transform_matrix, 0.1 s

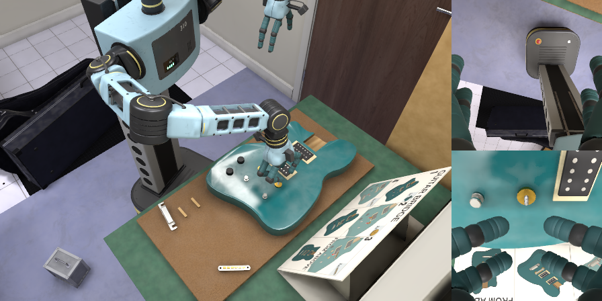R 570 -137 118, 25 -7 -97, 29 96 1, 26, tips 19 -21 109, 19 21 109, -19 21 109, -19 -21 109. L 350 217 300, 0 0 -100, 0 -100 0, 112, tips 19 66 131, 19 -66 131, -19 -66 131, -19 66 131. Base. Camera 765 -709 1016, -34 50 -80, 85 53 -3
right matrix: -0.925 0.289 0.246 0.570 0.281 0.957 -0.068 -0.137 -0.255 0.006 -0.967 0.118; gripper: 0.026; thumb: 0.019 -0.021 0.109; index: 0.019 0.021 0.109; middle: -0.019 0.021 0.109; ring: -0.019 -0.021 0.109
left matrix: 1.000 0.001 -0.002 0.350 0.001 -1.000 -0.002 0.217 -0.002 0.002 -1.000 0.300; gripper: 0.112; thumb: 0.019 0.066 0.131; index: 0.019 -0.066 0.131; middle: -0.019 -0.066 0.131; ring: -0.019 0.066 0.131
base: 0.000 0.000 0.000

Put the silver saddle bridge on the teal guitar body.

right matrix: -0.925 0.289 0.245 0.570 0.281 0.957 -0.069 -0.137 -0.255 0.005 -0.967 0.117; gripper: 0.050; thumb: 0.019 -0.039 0.126; index: 0.019 0.041 0.126; middle: -0.019 0.041 0.126; ring: -0.019 -0.040 0.126
